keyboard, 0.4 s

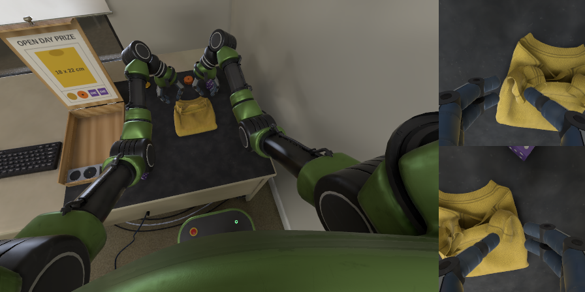R -56 651 590, 0 100 -4, 99 0 13, 30, tips 0 -24 146, 12 23 147, -12 23 147. L -208 652 557, 1 100 -4, 96 1 30, 29, tips 0 24 146, 12 -23 147, -12 -22 147. Base. Head -12 64. Camera 758, 0 90 44, 100 0 0

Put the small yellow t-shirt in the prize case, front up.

R> d2 r13 s4 i2 L> r12 s4 i1
